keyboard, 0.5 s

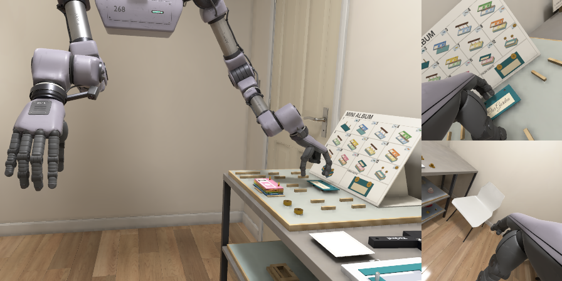R -287 162 602, 0 100 0, 23 0 -97, 96, tips 15 -12 123, 26 105 124, 5 106 125, -16 106 122, -40 102 103. L 373 277 1140, 1 100 0, -98 1 -21, 68, tips 15 -5 124, 24 -88 125, 5 -88 126, -11 -40 66, -27 -38 59. Base. Camera 1154, 0 15 99, 100 -3 0

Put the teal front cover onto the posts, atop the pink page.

L> d28 f16 w6
